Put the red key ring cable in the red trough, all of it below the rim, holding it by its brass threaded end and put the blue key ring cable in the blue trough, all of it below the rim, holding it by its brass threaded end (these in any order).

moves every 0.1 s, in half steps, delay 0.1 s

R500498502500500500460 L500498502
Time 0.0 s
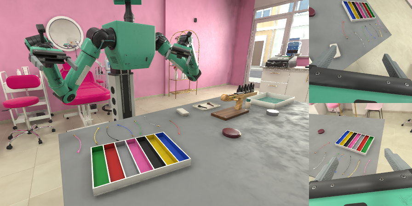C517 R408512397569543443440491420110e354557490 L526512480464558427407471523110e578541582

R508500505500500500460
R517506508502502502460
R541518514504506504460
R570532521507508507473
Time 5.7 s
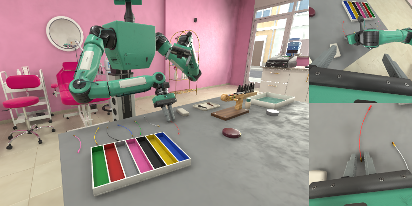C517 R514580423526583450411500454018e410540431 L526512480463558427407470523110e578541582

hold
hold
R500498502500500500482
hold
R498498502
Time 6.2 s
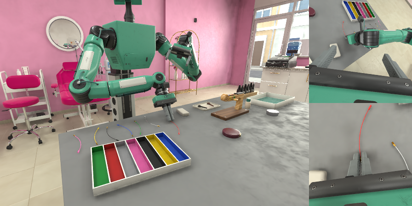C517 R514580423526583451411500454003e410541431 L526512480463558427407471523110e578541582

hold
hold
R498494500
R498486500
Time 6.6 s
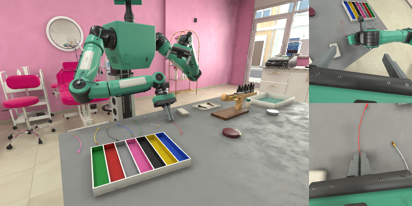C517 R513580423526583451411500454003e410540431 L526512480463558427407471523110e578541582

R500468500e508480483
R500444502e513460469
R496424500e513456467
R492412495e509462473
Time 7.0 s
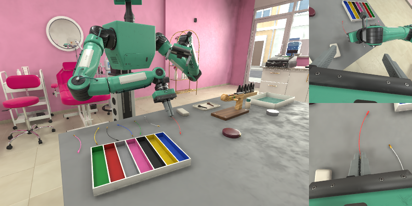C517 R513569423526583450411501454003e411534426 L526512480463558427407471523110e578541582

R482422482500498500500e492466477
R467438463498496500500
R450466441498494500500
R433486423498494500500
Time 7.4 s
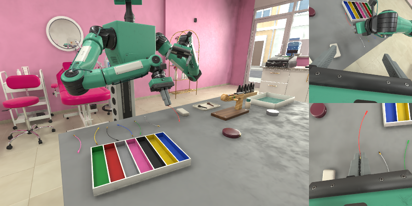C517 R507557416527583451412500452003e404527421 L526512480463558427407470523110e578541582

R424500412500494500500
R421506408498492500500
R419508406498492500500
R419508406498490500500
